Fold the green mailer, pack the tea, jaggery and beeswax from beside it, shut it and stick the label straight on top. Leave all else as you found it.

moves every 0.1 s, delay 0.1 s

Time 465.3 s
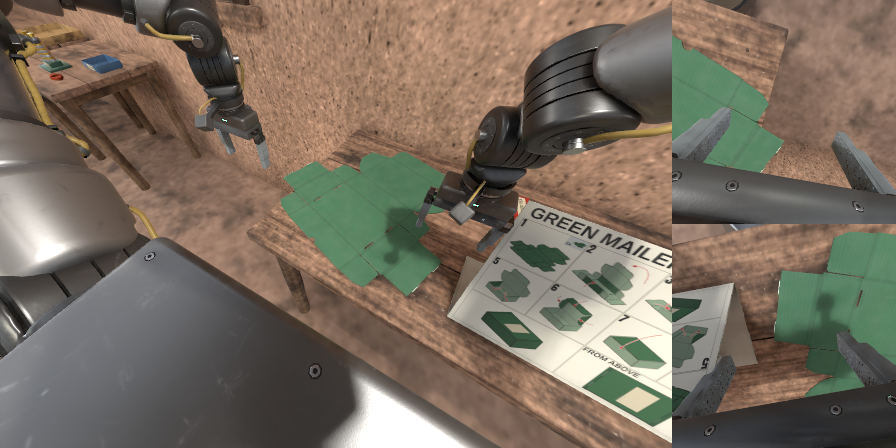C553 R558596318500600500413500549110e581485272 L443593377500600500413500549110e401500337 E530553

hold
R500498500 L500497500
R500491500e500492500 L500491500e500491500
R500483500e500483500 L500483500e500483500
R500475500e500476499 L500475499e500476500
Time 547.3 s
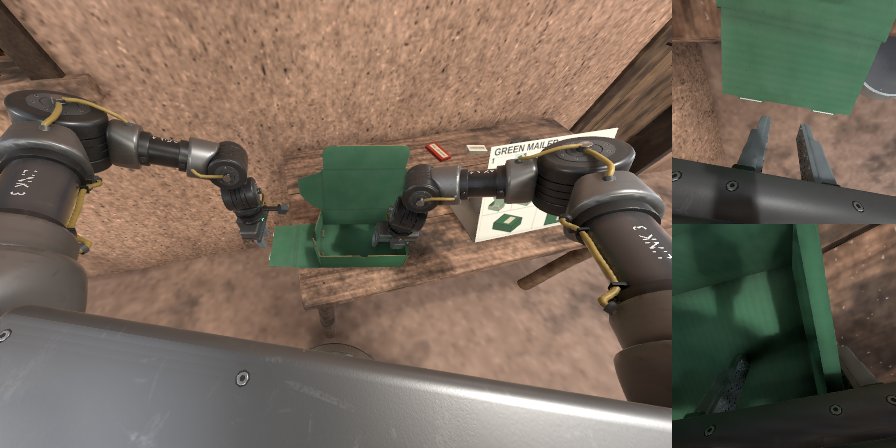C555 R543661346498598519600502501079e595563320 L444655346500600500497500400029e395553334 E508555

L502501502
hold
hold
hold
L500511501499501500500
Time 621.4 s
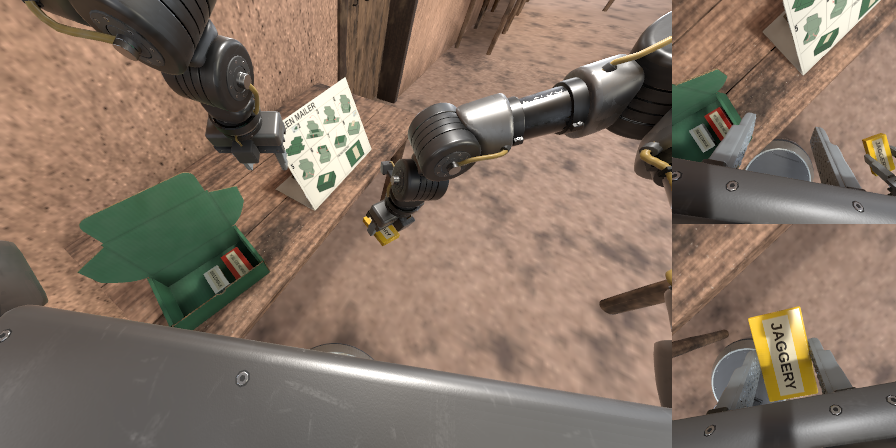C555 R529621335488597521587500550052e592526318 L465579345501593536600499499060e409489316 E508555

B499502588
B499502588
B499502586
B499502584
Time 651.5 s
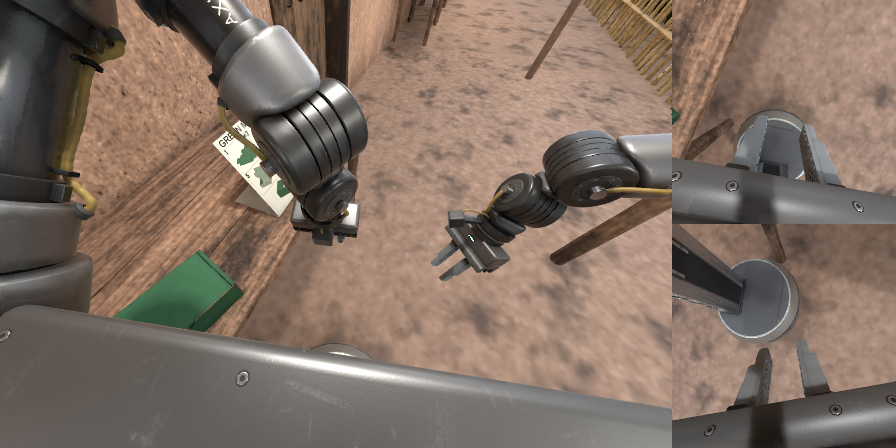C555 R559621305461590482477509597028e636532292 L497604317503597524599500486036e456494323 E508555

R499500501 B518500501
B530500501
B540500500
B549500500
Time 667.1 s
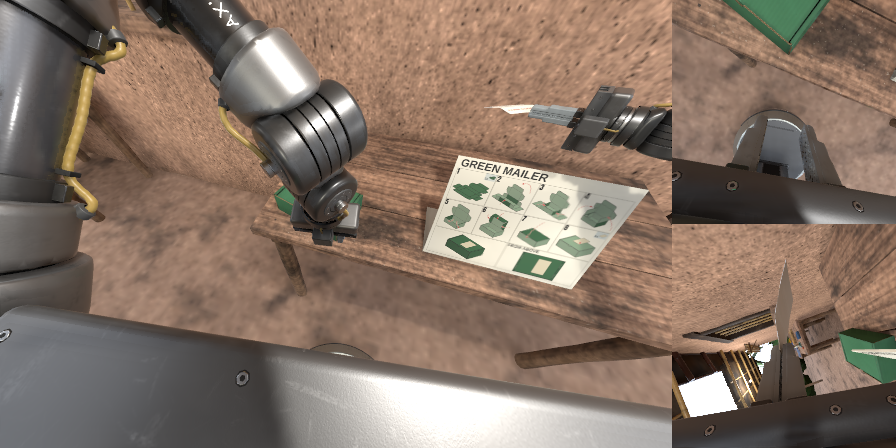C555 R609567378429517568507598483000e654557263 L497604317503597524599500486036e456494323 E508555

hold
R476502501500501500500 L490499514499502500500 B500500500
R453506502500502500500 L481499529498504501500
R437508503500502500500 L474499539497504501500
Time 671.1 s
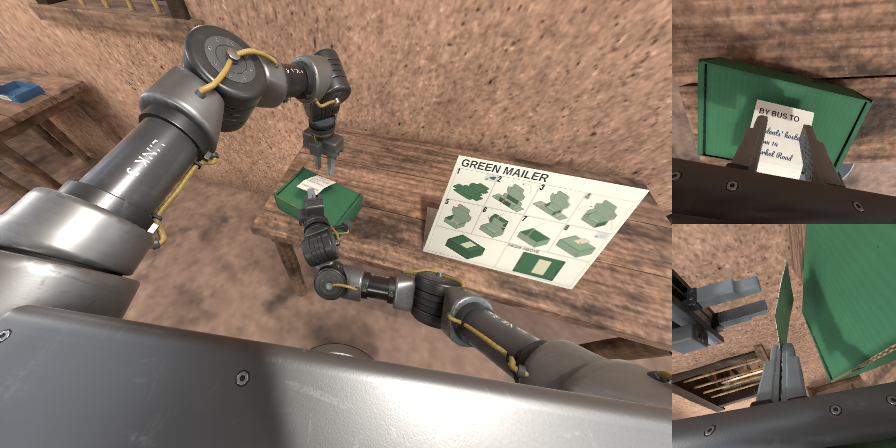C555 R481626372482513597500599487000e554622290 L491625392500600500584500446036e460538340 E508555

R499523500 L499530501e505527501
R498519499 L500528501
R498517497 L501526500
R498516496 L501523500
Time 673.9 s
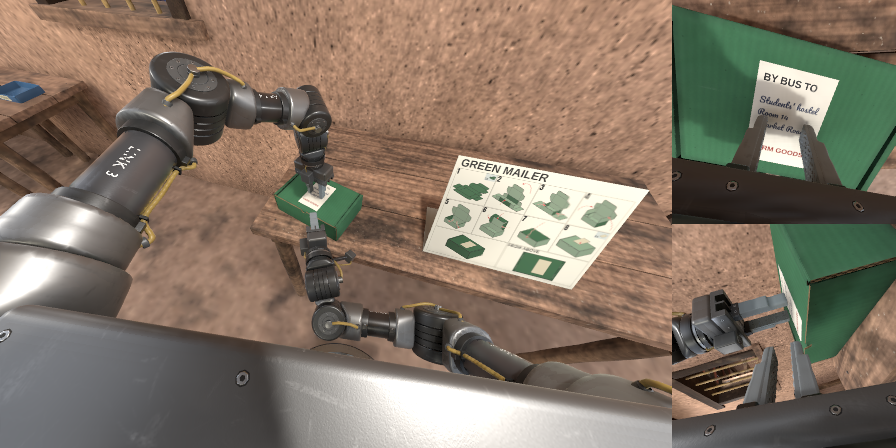C555 R484634354483513598500599487016e554632275 L484641381500600501584500446036e442545343 E508555

L490507485
L496509494
L500507498
hold
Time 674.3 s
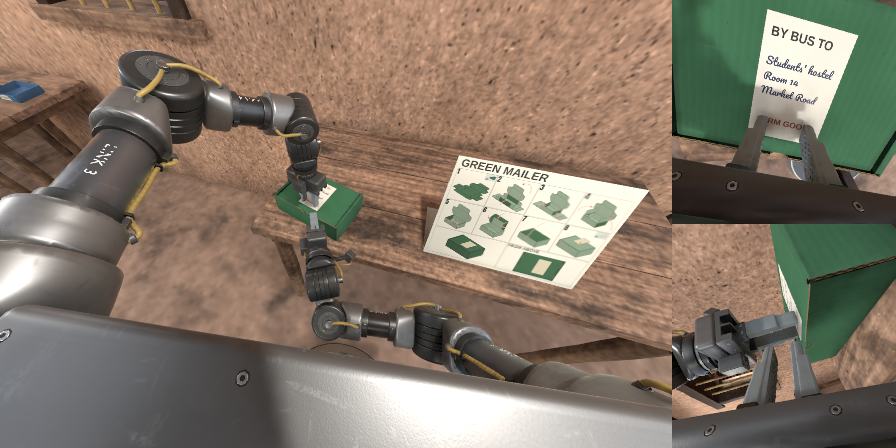C555 R484634354483513598500599487016e555632275 L479643374500600501584500446036e434545343 E508555

L500503500
hold
hold
hold
hold
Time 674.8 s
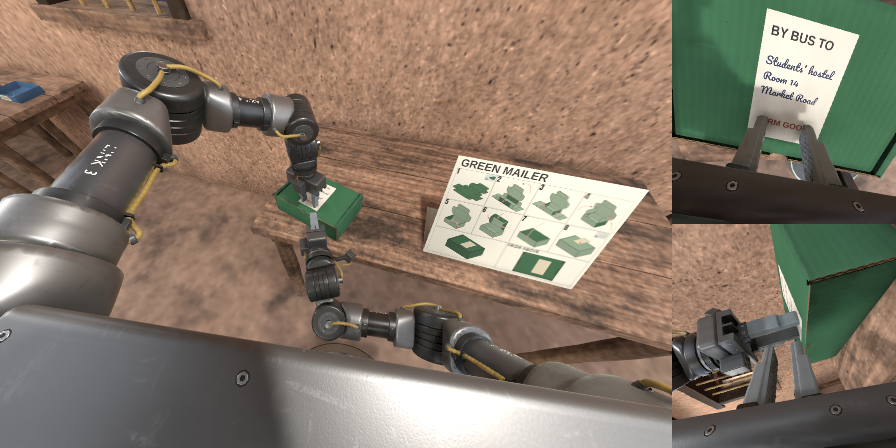C555 R484634354483512598500599487016e555632275 L479643374500600501584500446036e434545343 E508555

R499500501
hold
R499500501
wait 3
L500495500
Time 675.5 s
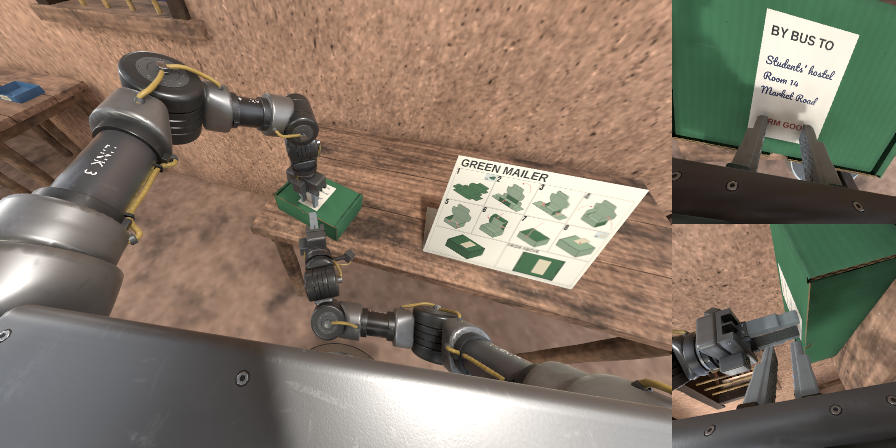C555 R483634354483512598500599487016e554632275 L479643374500600501584500446036e434545343 E508555

L500485500
L501468500
L501455499
L501446500
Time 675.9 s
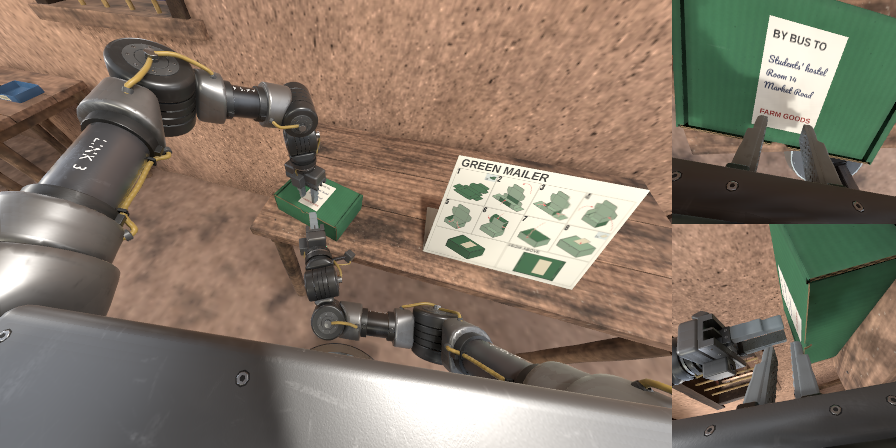C555 R483634354483513598500599487016e554632275 L479632374500600501584500446036e432537342 E508555

R500500499 L500448500
L500466500
hold
hold
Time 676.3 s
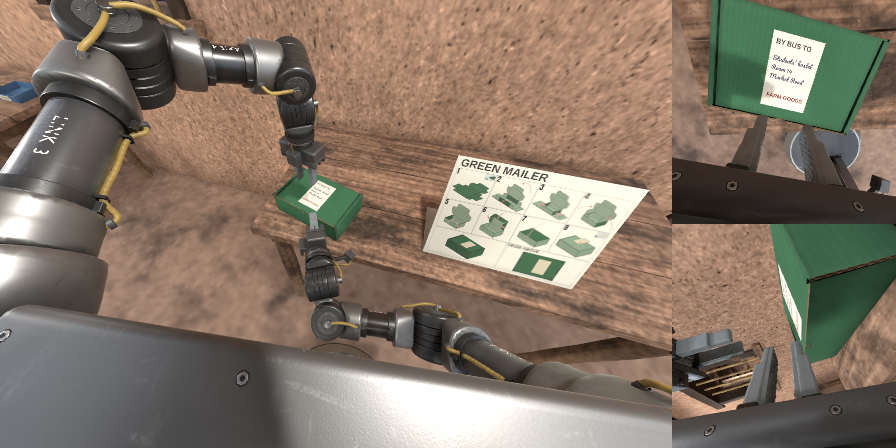C555 R483634354483512598500599487016e554632275 L479617374500600501584500446036e431528341 E508555

hold
L500500500
hold
L499500500
L499500500
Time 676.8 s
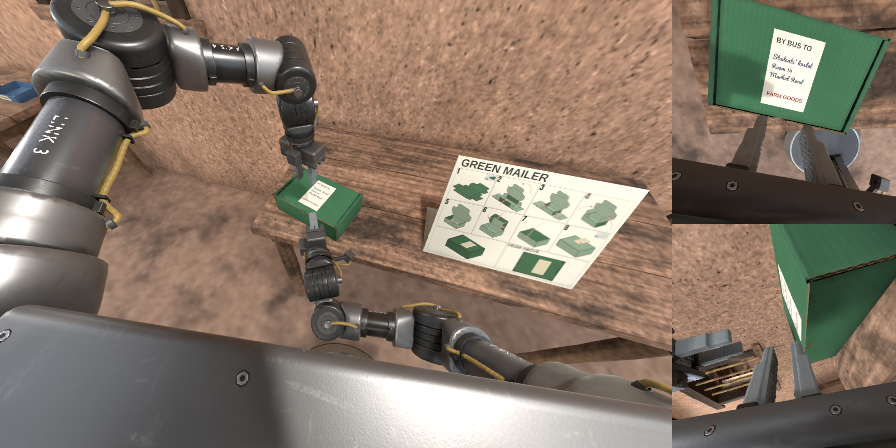C555 R483634354483513598500599487016e554632275 L479617374500600500584500446036e431528341 E508555

hold
hold
R504498483500500500517e501509482
R507495466500500500534e501517463
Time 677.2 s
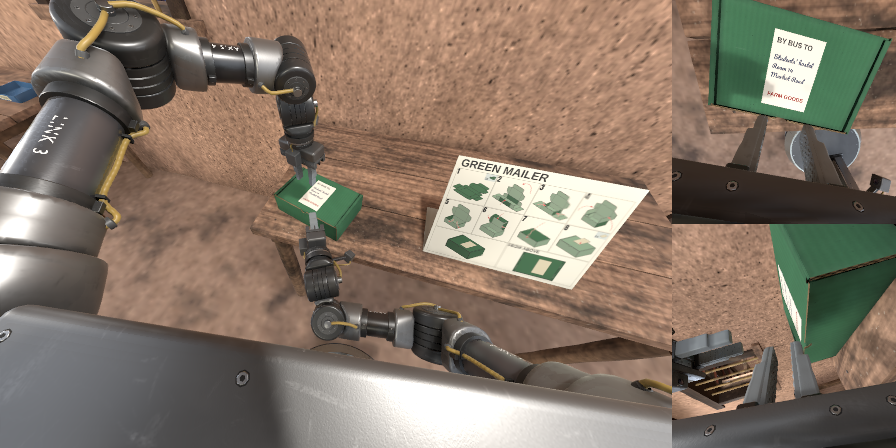C555 R484634352483513598500599487016e554633273 L479618374500600500584500446036e431528341 E508555

R509494455e501521450
R509493458e500518451
R506496474e500511467
R503499490
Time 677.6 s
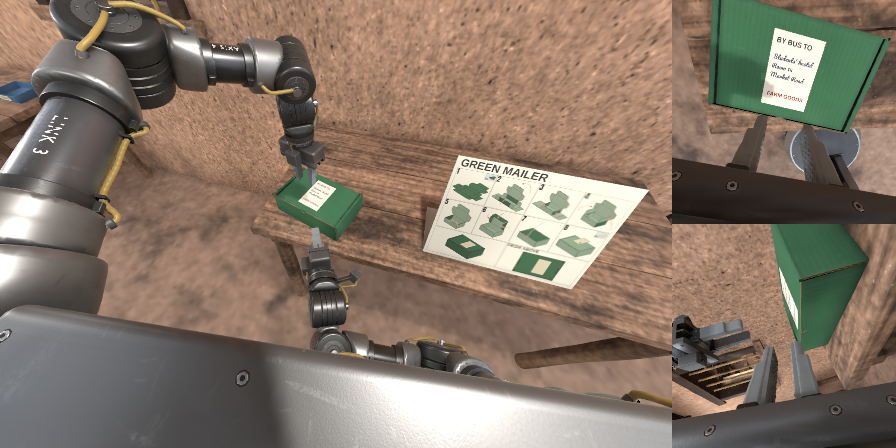C555 R487632338483513598500599487016e555639259 L479617374500600501584500446036e431528341 E508555

hold
hold
hold
R500499500
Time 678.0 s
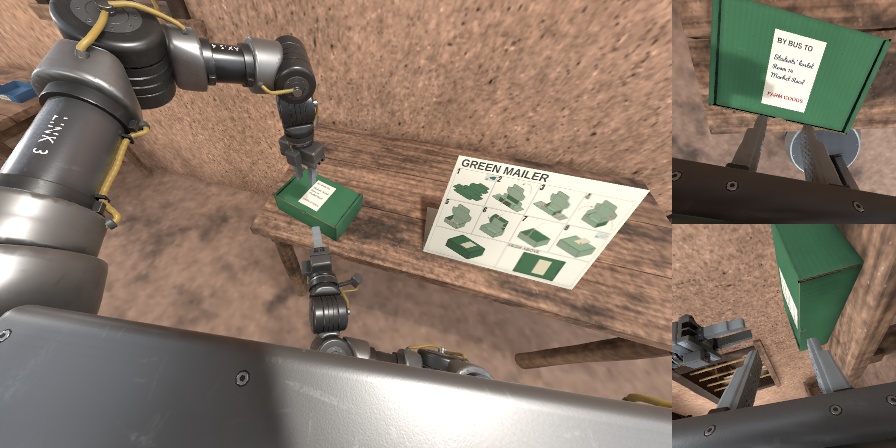C555 R487632337483513598500599487050e555640255 L479618374500600500584500446036e431528341 E508555

hold
hold
hold
hold
hold
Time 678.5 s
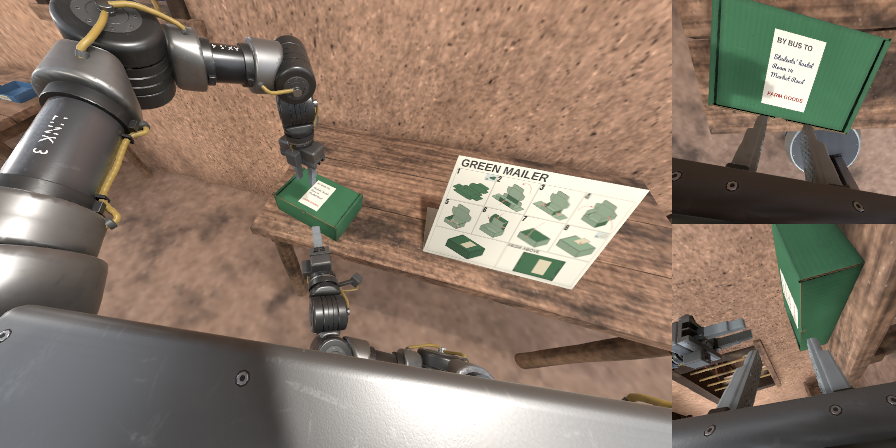C555 R487632337483513598500599487050e555640255 L479618374500600500584500446036e431528341 E508555

hold
hold
hold
hold
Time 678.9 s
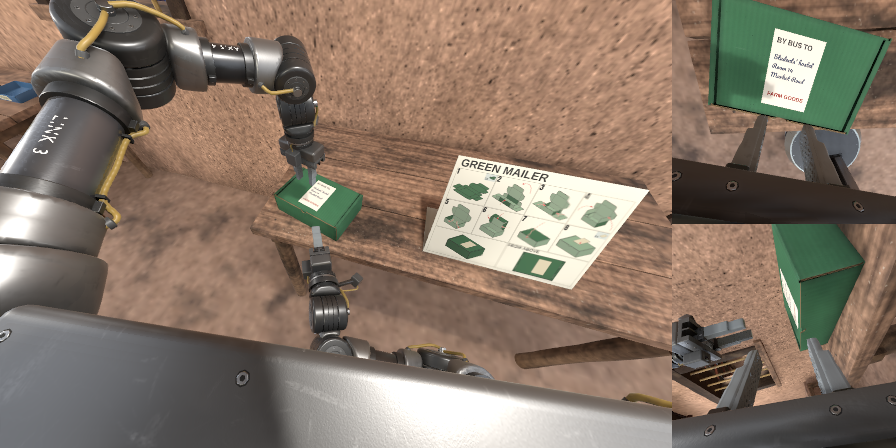C555 R487632337483513598500599487050e555640255 L479618374500600500584500446036e431528341 E508555

hold
hold
hold
hold
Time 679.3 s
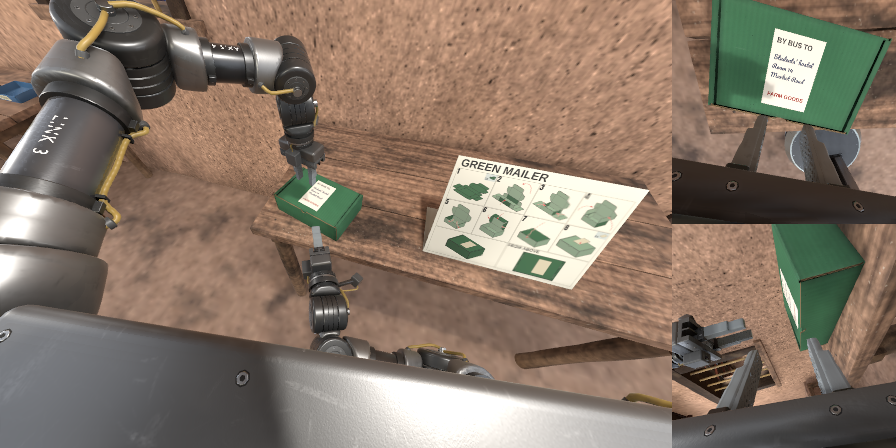C555 R487632337483513598500599487050e555640255 L479618374500600500584500446036e431528341 E508555

done
